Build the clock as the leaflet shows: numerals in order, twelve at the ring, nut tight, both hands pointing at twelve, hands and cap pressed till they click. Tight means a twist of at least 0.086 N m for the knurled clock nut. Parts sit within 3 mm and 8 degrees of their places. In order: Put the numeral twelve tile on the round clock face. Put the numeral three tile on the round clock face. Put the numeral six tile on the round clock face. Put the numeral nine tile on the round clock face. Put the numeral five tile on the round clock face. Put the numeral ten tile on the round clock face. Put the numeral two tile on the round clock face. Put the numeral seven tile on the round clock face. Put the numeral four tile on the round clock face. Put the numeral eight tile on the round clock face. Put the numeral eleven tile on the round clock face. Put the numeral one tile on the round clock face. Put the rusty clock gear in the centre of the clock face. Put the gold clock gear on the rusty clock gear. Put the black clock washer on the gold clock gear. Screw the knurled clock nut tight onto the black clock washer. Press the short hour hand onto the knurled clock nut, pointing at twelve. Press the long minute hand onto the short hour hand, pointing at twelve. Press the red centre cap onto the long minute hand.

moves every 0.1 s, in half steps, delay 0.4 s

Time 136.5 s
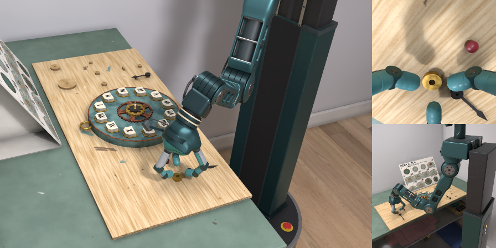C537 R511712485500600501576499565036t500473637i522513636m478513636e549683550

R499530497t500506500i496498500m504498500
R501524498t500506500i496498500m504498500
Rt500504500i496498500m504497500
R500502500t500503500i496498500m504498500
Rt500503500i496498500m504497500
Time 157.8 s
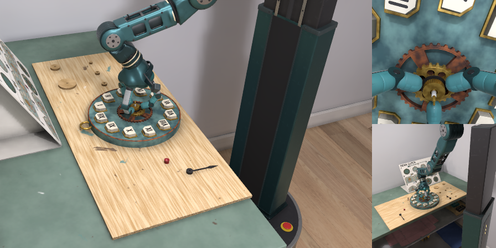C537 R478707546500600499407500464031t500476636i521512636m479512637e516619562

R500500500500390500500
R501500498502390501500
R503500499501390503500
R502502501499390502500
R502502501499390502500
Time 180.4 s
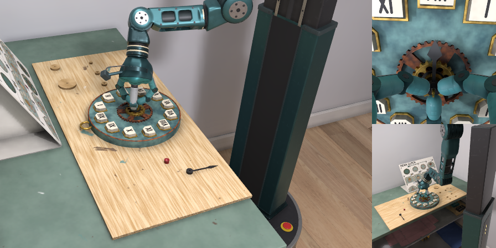C537 R478704546500600499503501600012t500485636i512507637m488507636e542634578

R501494498t500495500i506503500m495503500
R500488500t500495500m495503500
R502480501i504502500
R504470497500498500500
R516458479500490500500
R533454454500478500500
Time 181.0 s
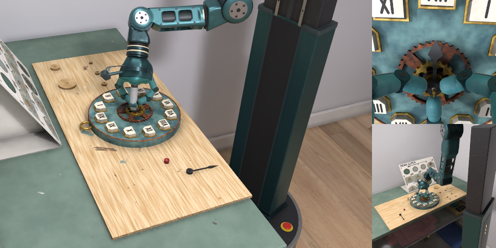C537 R478704546500600499503501600020t500481636i516509637m485509636e542634578

R554468427503462499500
R568488407501450498500
R576504397500444500500
R577514396498442499500
R576520397498444499500
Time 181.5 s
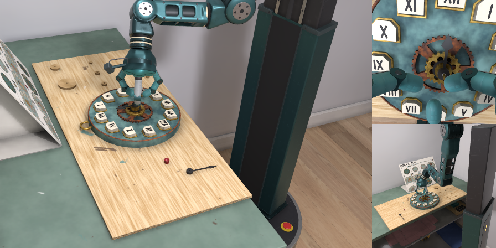C537 R481695541500600499495501600028t500477636i519511637m481511636e544634577

R576528397498444499500
R575536399498448499500
R570544403498452499500
R560552419498460499500
R547556434498470499500
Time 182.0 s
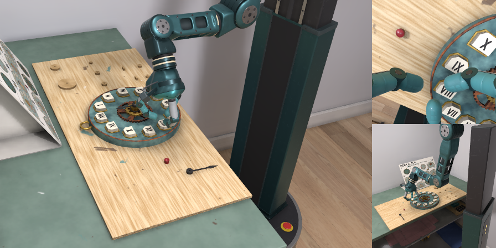C537 R502696513500600501445499584028t500477636i519511637m481511636e545633566

R526546462498484499500
R510532485
R501516498
hold
hold
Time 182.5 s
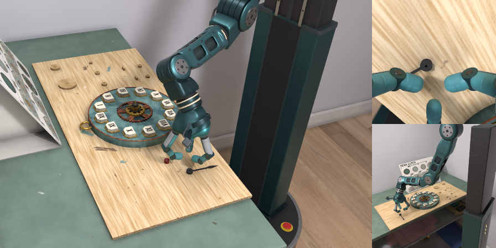C537 R518709492499600501419499559028t500477636i519511637m481511636e541627551

R500500500
R500504500t500503500i497498500m502499500
R500516500t500506500i495497500m504498500
R500524500m504498500
R500518500t500504500i495497499m504498500
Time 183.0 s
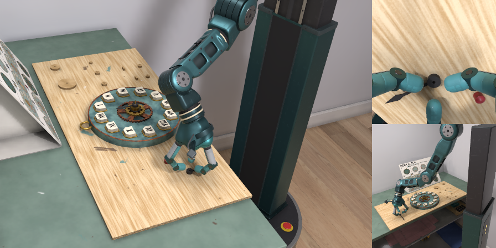C537 R518712491500600500419500558028t500477636i519511637m481511636e540627550

R500508500t500503500i495497499m504498500
Rt500503500m504498500
Rt500499500i501500500m504497500
Rt500499500i499500500m501500500
Rt500502499i496498498m502499498
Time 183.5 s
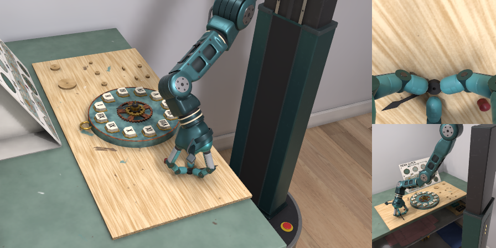C537 R519715491500600500419500558017t500483636i514508637m485509636e538625548

R500498500t500504498i495497497m504498496
R500494500m504498497
R500490500
R500482500i495497497
R497460505500498500500
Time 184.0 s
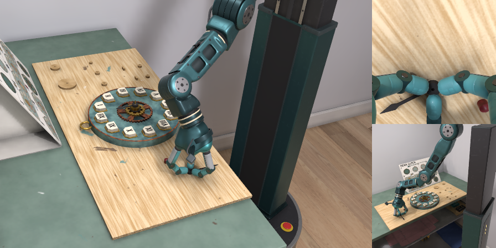C537 R518715491500600500419500558012t500484636i512507636m488507636e538625548

R491438513496492503500
R481428528482472513500m505497497
R475432543468448526500t500504497i494497496m506497496
R472440551463430542500t500505497i493496495m506496495
R471450552465420554500
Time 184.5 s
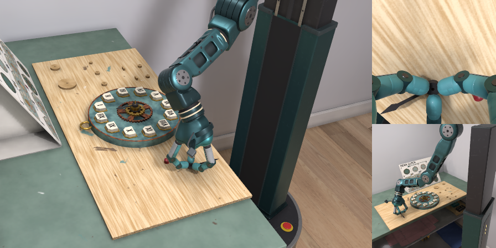C537 R518709492499600499418500557012t500485636i512507636m488507636e540627551

R468460553480414560500
R466466552497412566500
R463470550513414565500
R462474552528416564500
R460476551540416561500
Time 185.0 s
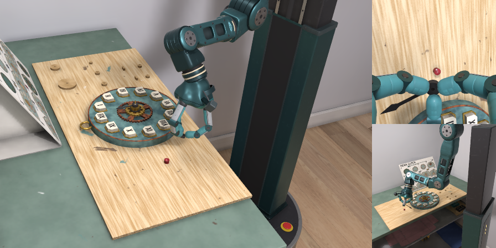C537 R510693502477591466403479509012t500485636i512507636m488507636e551635569

R462480552549416557500
R460484551555416551500
R459486553560418545500
R459490553563416535500
R460494551567414523500
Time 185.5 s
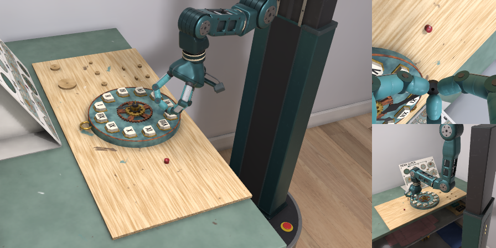C537 R500685516460581457449441437012t500485636i512507636m488507636e559636577

R458500550566412507500
R456504549565414491500
R454512550560416475500
R451524551553416462500
R456542549535434467500
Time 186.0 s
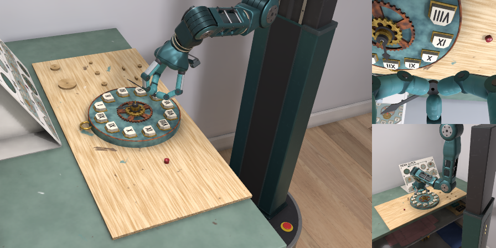C537 R489683531466590474535486407012t500485636i512507636m488507636e559636578

R467558542517462480500
R484556527506484492500
R494538511503494499500
R501520503
R501508498t500504497i494498496m504497497
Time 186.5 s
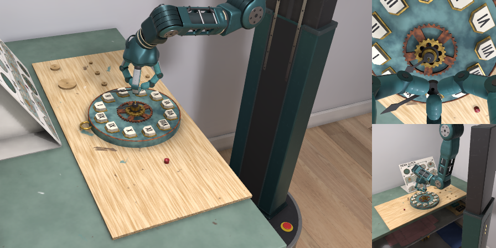C537 R479692544499600499582500443012t500485636i512507636m488507636e549635572

Ri494498496
Ri494498496
Ri494498497m504498498
Ri494498497
R502500501500502500500i494498496
